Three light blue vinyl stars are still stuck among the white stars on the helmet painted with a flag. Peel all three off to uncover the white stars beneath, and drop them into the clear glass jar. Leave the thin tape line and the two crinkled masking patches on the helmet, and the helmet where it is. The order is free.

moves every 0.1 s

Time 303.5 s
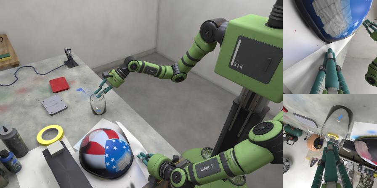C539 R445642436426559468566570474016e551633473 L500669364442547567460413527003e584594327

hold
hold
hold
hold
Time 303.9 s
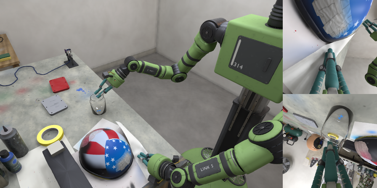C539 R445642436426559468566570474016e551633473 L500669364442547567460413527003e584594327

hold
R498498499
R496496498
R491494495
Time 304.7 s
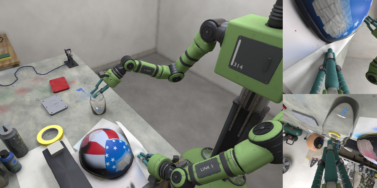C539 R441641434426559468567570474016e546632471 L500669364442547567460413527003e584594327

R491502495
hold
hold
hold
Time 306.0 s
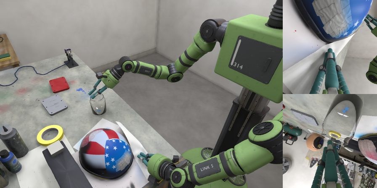C539 R439641433426559468566570474016e545631470 L500669364442547567460413527003e584594327

hold
hold
hold
hold
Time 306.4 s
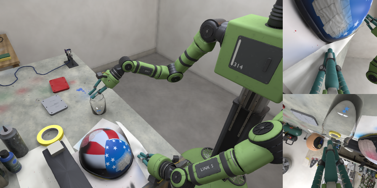C539 R439641433426559468566570474016e545632470 L500669364442547567460413527003e584594327

hold
hold
hold
hold
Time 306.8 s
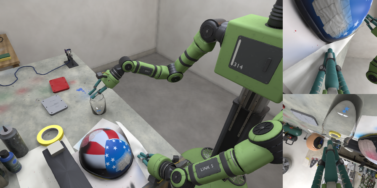C539 R439641433426559468566570474016e545632470 L500669364442547567460413527003e584594327

hold
hold
hold
hold
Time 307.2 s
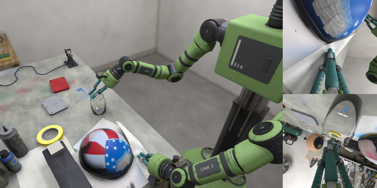C539 R439641433426559468566570474016e545632470 L500669364442547567460413527003e584594327

hold
hold
hold
hold
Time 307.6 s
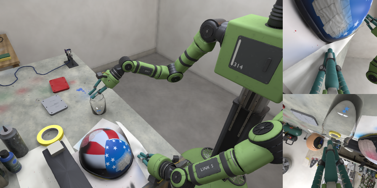C539 R439641433426559468566570474016e545632470 L500669364442547567460413527003e584594327

hold
hold
hold
hold
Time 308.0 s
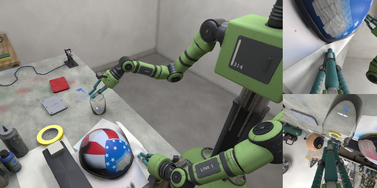C539 R439641433426559468566570474016e545632470 L500669364442547567460413527003e584594327

hold
hold
hold
hold
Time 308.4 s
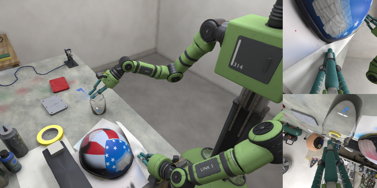C539 R439641433426559468566570474016e545632470 L500669364442547567460413527003e584594327

hold
hold
hold
hold
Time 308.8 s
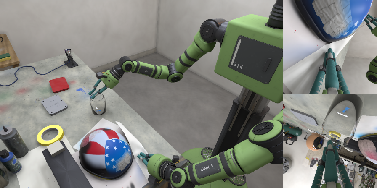C539 R439641433426559468566570474016e545632470 L500669364442547567460413527003e584594327

R499502500
R499503500
R500504500
hold
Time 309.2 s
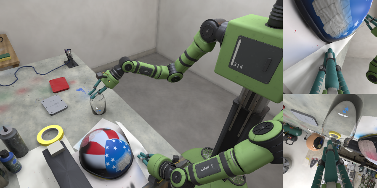C539 R439641433426559468566570474016e545632470 L500669364442547567460413527003e584594327

R500503500
R500503500
hold
hold
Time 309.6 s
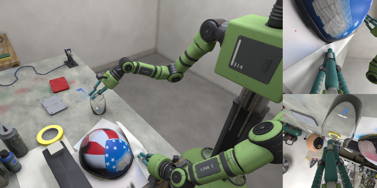C539 R439642433426559468566570474016e545632470 L500669364442547567460413527003e584594327

hold
R500501500
hold
hold
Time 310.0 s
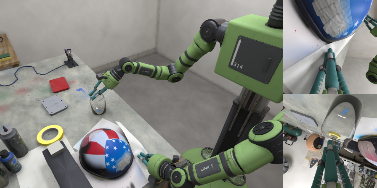C539 R439642433426559468566570474016e545632470 L500669364442547567460413527003e584594327

hold
hold
hold
hold
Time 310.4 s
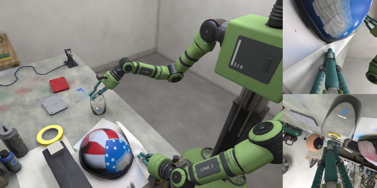C539 R439643433426559468566570474016e545632470 L500669364442547567460413527003e584594327

hold
R501500500
R502500501
R504500501
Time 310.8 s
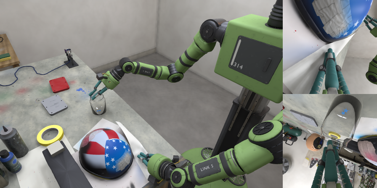C539 R439642433426559468566570474016e545632470 L500669364442547567460413527003e584594327

R505500502
R506500502e505503499
R506500502
R506500502
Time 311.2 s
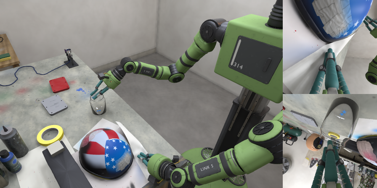C539 R441642434426559468566570474016e547633470 L500669364442547567460413527003e584594327

R505500502
hold
R502500501
hold
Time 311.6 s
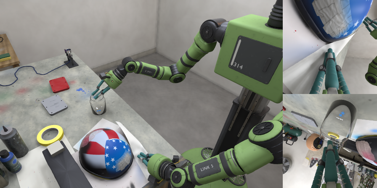C539 R442642434426559468566570474016e548633470 L500669364442547567460413527003e584594327

hold
hold
hold
hold
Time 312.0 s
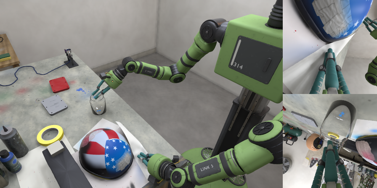C539 R443642434426559468566570474016e548633471 L500669364442547567460413527003e584594327

hold
hold
hold
hold
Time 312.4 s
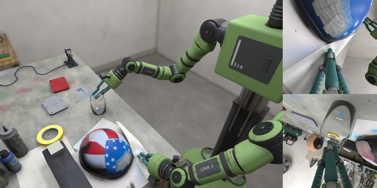C539 R443642434426559468566570474016e548633471 L500669364442547567460413527003e584594327

hold
hold
hold
hold
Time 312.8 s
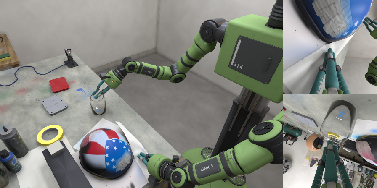C539 R443642434426559468566570474016e548633471 L500669364442547567460413527003e584594327

hold
hold
hold
hold
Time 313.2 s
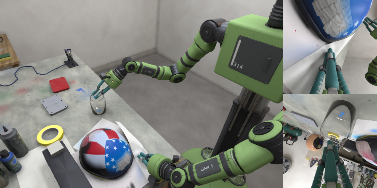C539 R443642434426559468566570474016e548633471 L500669364442547567460413527003e584594327

R499498500501500497495
R498497500502500493500
R495495500504500489500
R493494501506500485500
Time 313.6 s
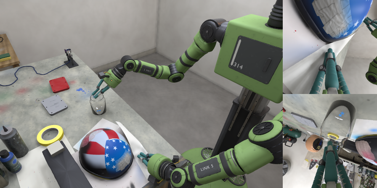C539 R442642434428562469569568475011e545632471 L500669364442547567460413527003e584594327

R491494501508500482500e460475500
R490494501509500481500e456468504
R489495502509500480500e454463506
R488496503509500480500e455459504
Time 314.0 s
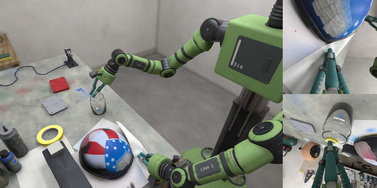C539 R440640434440576474580557480011e533623471 L500669364442547567460413527003e584594327

R488498503508500480500e458459501
R489499503508500481500e462460496
R491501503507500484500e469467492
R493501503506500487500
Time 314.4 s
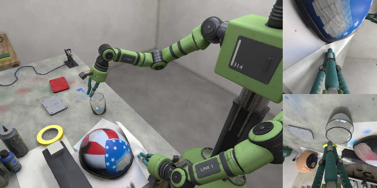C539 R436640435459589482591539485011e520611470 L500669364442547567460413527003e584594327

hold
R498501501
hold
hold
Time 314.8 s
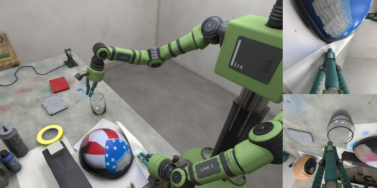C539 R435640436465593485593533486011e517608468 L500669364442547567460413527003e584594326

hold
hold
hold
hold
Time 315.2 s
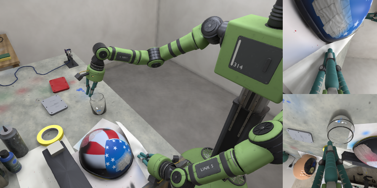C539 R435640436465593485593533486011e517608468 L500669364442547567460413527003e584594327

hold
hold
hold
hold
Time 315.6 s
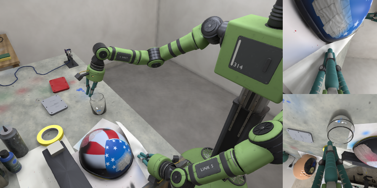C539 R435640436465593485593533486011e517608468 L500669364442547567460413527003e584594327

hold
hold
hold
hold
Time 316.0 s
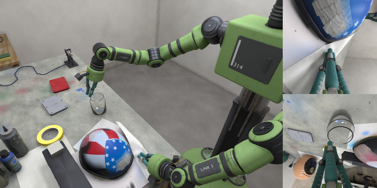C539 R435640435465593485593533486011e517608468 L500669364442547567460413527003e584594327

hold
hold
hold
hold
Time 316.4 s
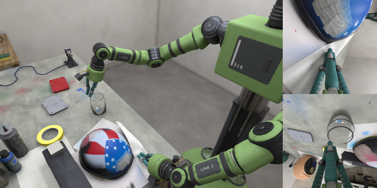C539 R435640435465593485593533486011e517608468 L500669364442547567460413527003e584594327

hold
hold
hold
hold
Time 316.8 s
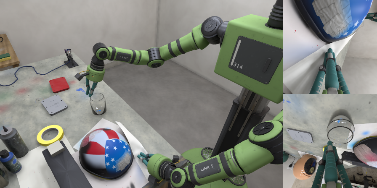C539 R435640435465593485593533486011e517608468 L500669364442547567460413527003e584594327

hold
hold
hold
hold
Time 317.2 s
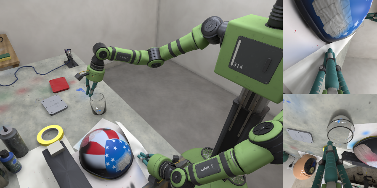C539 R435640435465593485593533486011e517608468 L500669364442547567460413527003e584594327

hold
hold
hold
hold
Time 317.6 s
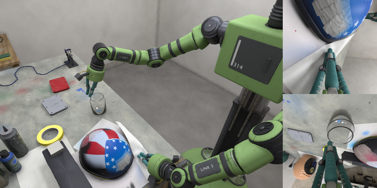C539 R435640435465593485593533486011e517608468 L500669364442547567460413527003e584594327

hold
hold
hold
hold
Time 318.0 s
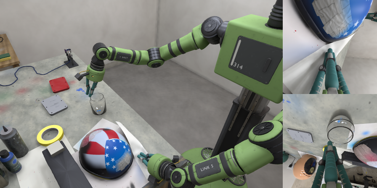C539 R435640436465593485593533486011e517608468 L500669364442547567460413527003e584594327

hold
hold
hold
hold
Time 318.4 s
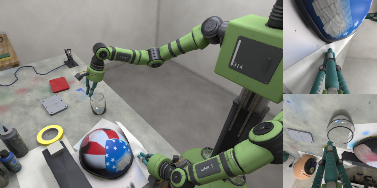C539 R435640436465593485593533486011e517608468 L500669364442547567460413527003e584594327

hold
hold
hold
hold
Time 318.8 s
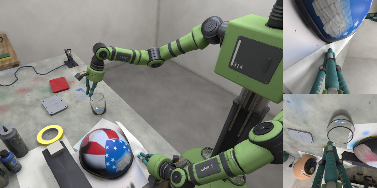C539 R435640436465593485593533486011e517608468 L500669364442547567460413527003e584594327

hold
hold
hold
hold
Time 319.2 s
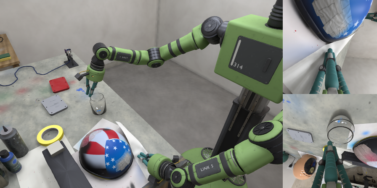C539 R435640435465593485593533486011e517608468 L500669364442547567460413527003e584594327

hold
hold
hold
hold
